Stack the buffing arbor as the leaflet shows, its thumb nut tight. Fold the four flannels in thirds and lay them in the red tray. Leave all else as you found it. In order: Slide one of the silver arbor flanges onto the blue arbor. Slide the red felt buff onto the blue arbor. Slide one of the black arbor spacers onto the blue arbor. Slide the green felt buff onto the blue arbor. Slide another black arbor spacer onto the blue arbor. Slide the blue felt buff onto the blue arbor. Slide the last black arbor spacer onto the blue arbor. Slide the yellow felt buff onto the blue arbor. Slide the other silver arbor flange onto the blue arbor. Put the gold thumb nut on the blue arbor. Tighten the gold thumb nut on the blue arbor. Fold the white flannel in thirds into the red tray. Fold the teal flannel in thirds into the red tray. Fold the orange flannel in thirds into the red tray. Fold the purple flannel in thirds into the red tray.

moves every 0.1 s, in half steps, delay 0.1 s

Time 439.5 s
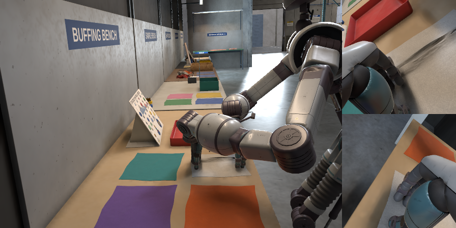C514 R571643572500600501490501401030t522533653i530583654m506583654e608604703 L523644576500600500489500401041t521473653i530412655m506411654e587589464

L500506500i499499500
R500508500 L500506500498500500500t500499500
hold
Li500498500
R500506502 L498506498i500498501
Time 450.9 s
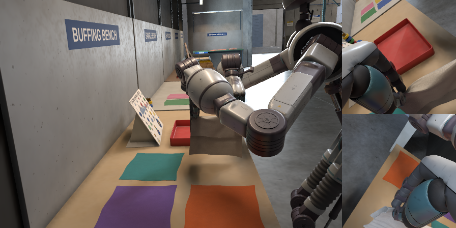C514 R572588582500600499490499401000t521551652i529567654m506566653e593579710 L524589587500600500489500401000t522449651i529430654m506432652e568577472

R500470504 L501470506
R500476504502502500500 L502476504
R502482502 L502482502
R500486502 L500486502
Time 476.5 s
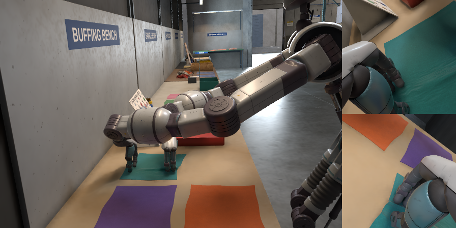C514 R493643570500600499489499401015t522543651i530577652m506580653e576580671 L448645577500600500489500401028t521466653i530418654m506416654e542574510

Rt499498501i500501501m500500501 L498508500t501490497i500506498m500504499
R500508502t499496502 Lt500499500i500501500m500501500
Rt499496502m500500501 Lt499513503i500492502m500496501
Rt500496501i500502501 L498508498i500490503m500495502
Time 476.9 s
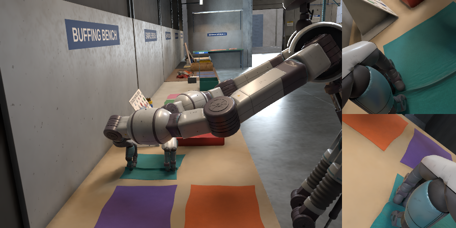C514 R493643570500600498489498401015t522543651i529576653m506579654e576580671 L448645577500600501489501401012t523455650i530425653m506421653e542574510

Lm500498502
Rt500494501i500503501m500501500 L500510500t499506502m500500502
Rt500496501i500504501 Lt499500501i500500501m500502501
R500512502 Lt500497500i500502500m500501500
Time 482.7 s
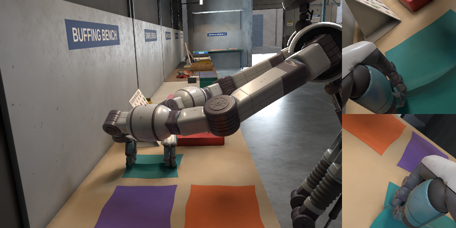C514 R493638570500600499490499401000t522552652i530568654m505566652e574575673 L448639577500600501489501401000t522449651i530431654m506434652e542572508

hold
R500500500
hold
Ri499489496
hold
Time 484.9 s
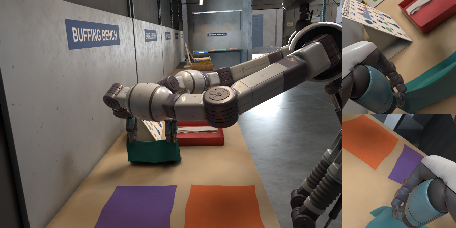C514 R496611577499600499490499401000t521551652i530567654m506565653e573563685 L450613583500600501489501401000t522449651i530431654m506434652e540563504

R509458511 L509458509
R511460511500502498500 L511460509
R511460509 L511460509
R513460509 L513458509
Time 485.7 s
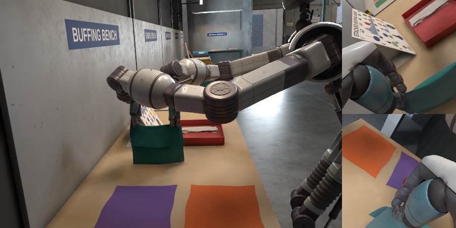C514 R502593582500600499489499401000t521551652i530567654m506565653e573555693 L456595587500600501489501401000t522449651i530431654m506434652e540558500

R523468516 L523468514
R527470516 L527470516e501486488
R531472517 L529472516
R531476519 L531474517
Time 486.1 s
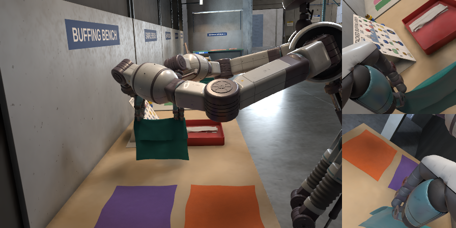C514 R508587585500600499489499401000t521551652i530567654m506565653e575552699 L461588591500600500489500401000t522449651i530431654m506434652e540555498

R532480521 L533478519
R532484521 L534482521
R534486521 L534486521
R536488521 L536490521
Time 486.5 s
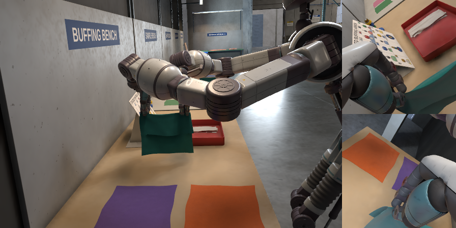C514 R515583589500600499489499401000t521551652i530567654m506565653e578551706 L468584595500600500489500401000t522449651i530431654m506434652e541555495

R536490523502500498500e515490533 L536492521
R536494521e517490532 L538492521
R536496521 L538494521
R536494521 L536494521
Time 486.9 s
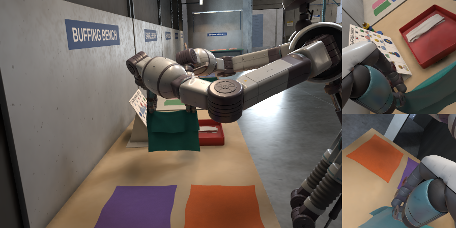C514 R522582594500600500489500401000t521551652i530567654m506565653e582550712 L476582599499600501489500401000t522449651i530431654m506434652e542556494

R538496523 L538498521
R538494523 L538496521
R536494521 L536494521
R536496521 L536496521
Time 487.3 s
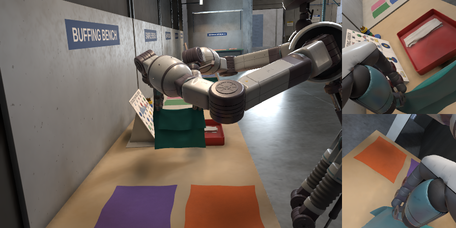C514 R530581599500600500489500401000t521551652i530567654m506565653e587550719 L484582603500600500489500401000t522449651i530431654m506434652e543557492

R538496521 L538494521
R538496521 L538494521e500496496
R538494521 L538494521e500494496
R536496521 L536496521
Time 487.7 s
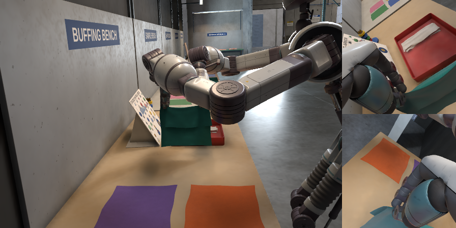C514 R538580603500600500489500401000t521551652i530567654m506565653e592551725 L492581608500600500489500401000t522449651i530431654m506434652e544556492

R532494521 L533496519
R529498518e518494524 L529498516
R521496514 L523496514
R515498507 L515498509
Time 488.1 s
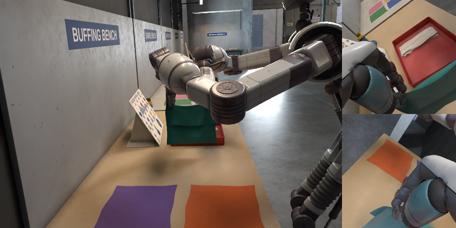C514 R544579606500600500489500401000t521551652i530567654m506565653e595550728 L498580611500600500489500401000t522449651i530431654m506434652e544557491

R508498503 L508498505
hold
hold
hold
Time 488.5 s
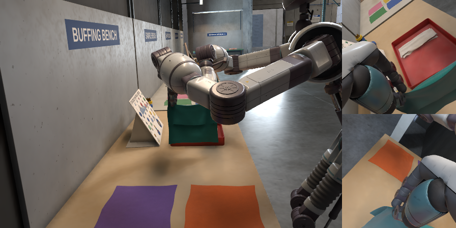C514 R545579607500600500489500401000t521551652i530567654m506565653e596550730 L499580612500600501489501401000t522449651i530431654m506434652e544557492

hold
hold
hold
hold
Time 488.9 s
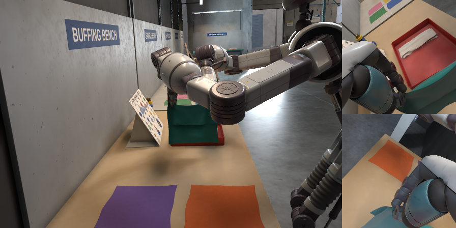C514 R545579607501600500489500401000t521551652i530567654m506565653e596550730 L499580612500600501489501401000t522449651i530431654m506434652e544557492

R501500508 L501500508
R502500518 L503500516
R505500531 L506500529
R507500539 L507500539
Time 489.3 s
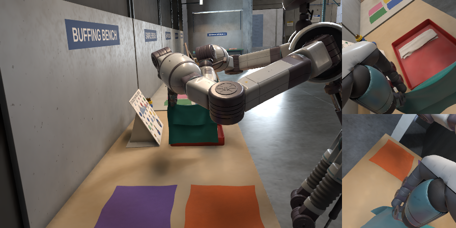C514 R546579610500600500489500401000t521551652i530567654m506565653e599550732 L500580615500600501489501401000t522449651i530431654m506434652e543557494

R510500549 L510500549
R510500553 L509500555
R509500557 L509500557e480498542
R509500555 L509500555
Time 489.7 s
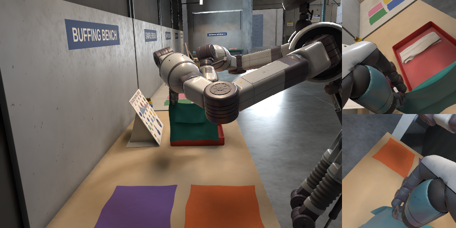C514 R547579619500600500489500401000t521551652i530567654m506565653e604550737 L501580624500600500489500401000t522449651i530431654m506434652e540558500

R509498555e541492534 L511498555
R511500555e541492532 L511500555
R511500557e543494532 L509500555
R509502555e542498528 L511502555
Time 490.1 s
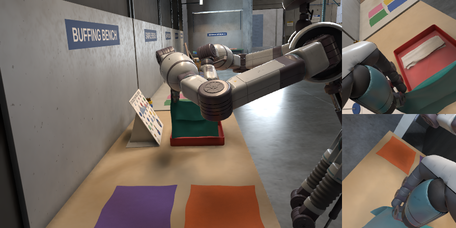C514 R550579631500600500489500401000t521551652i530567654m506565653e613549744 L503580636500600500489500401000t522449651i530431654m506434652e536558509

R509500555e542496528 L511500555
R509500555 L509498555
R511500555 L509500555
R509500555 L509500555
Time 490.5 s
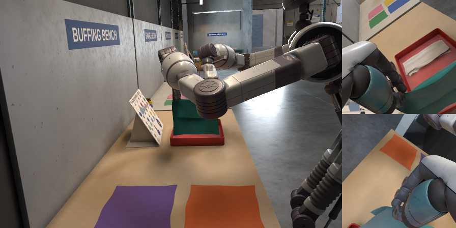C514 R552579644500600500489500401000t521551652i530567654m506565653e624549751 L506580649500600500489500401000t522449651i530431654m506434652e533559521

R509498555 L509500555
R509500557 L511500557
R509500557 L509500557
R509502555e540490519 L509500557
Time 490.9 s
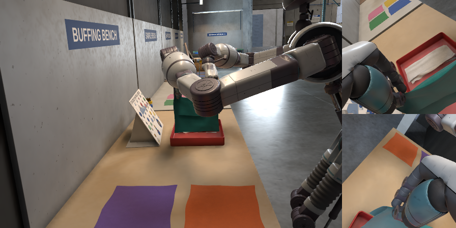C514 R554579656500600500489500401000t521551652i530567654m506565653e633549756 L508580660500600500489500401000t522449651i530431654m506434652e531559531

R507500555e539490517 L507498555
R507500557e541490518 L507500555
R507500555 L507500555
R507502557 L507502557e496490550
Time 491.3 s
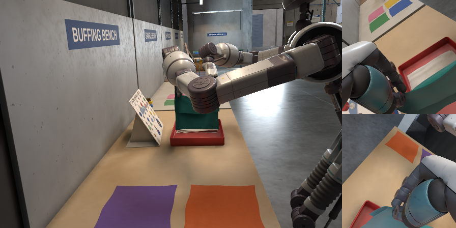C514 R556579667500600500489500401000t521551652i530567654m506565653e642547759 L509580672500600500489500401000t522449651i530431654m506434652e530558542

R505500557 L505500557
R505500557 L505500555
R505502555 L507504555
R505502555 L505500557
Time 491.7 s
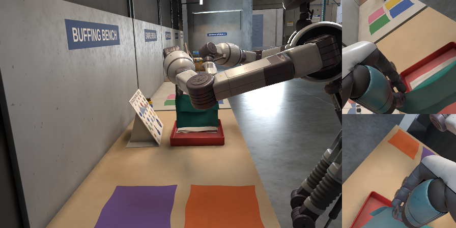C514 R557579679500600500489500401000t521551652i530567654m506565653e649546762 L511580683500600500489500401000t522449651i530431654m506434652e529557553

R505502557 L505500557
R507504557 L507504555
R508510553 L507510555
R506518549e527494508 L504518549
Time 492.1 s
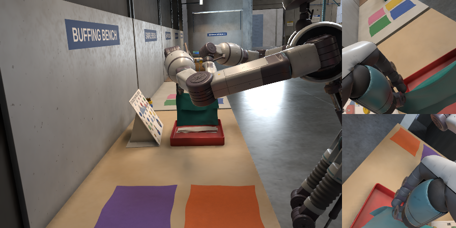C514 R558580690500600500489500401000t521551652i530567654m506565653e656545763 L512581695500600500489500401000t522449651i530431654m506434652e530556564

R503528534 L503528536e503504530
R502534522 L502534522
R499530508 L499528508
R500524502 L500524500
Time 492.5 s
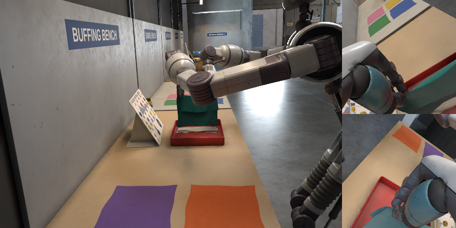C514 R559585696500600500489500401000t521551652i530567654m506565653e659545764 L512586701500600500489500401000t522449651i530431654m506434652e531557568

R500510498 L500512498
hold
hold
hold
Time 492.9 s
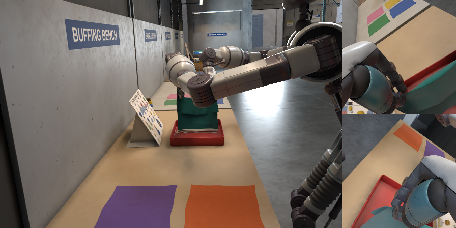C514 R559588696500600500489500401000t521551652i530567654m506565653e659546764 L513589700500600501489501401000t522449651i530431654m506434652e531559568

hold
hold
hold
hold
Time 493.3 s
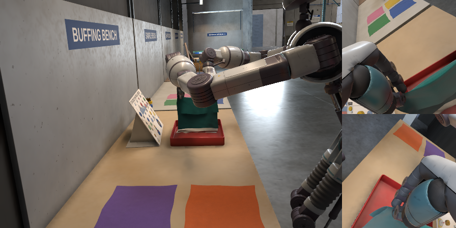C514 R559588696500600500489500401000t521551652i530567654m506565653e659546764 L513589700500600501489501401000t522449651i530431654m506434652e531559568

hold
hold
hold
hold
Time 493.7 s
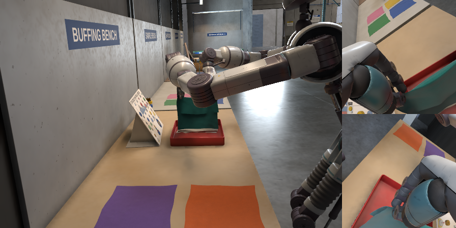C514 R559588696500600500489500401000t521551652i530567654m506565653e659546764 L513589700500600501489501401000t522449651i530431654m506434652e531559568

hold
hold
hold
hold
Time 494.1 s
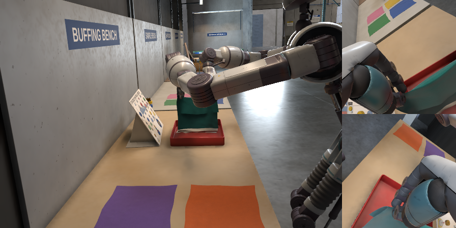C514 R559588696500600500489500401000t521551652i530567654m506565653e659546764 L513589700500600501489501401000t522449651i530431654m506434652e531559568

hold
hold
hold
hold
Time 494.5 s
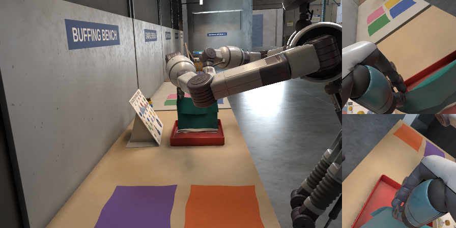C514 R559588696500600500489500401000t521551652i530567654m506565653e659546764 L513589700500600501489501401000t522449651i530431654m506434652e531559568

hold
hold
hold
hold
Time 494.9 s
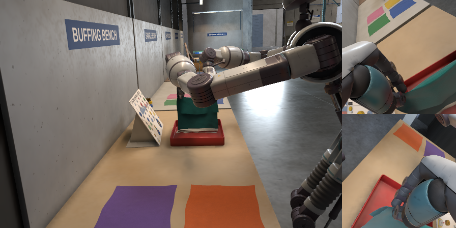C514 R559588696500600500489500401000t521551652i530567654m506565653e659546764 L513589700500600501489501401000t522449651i530431654m506434652e531559568

R498506502 L498504502
R496510502 L498510504
R494516503 L496518506
R493520507 L495522508
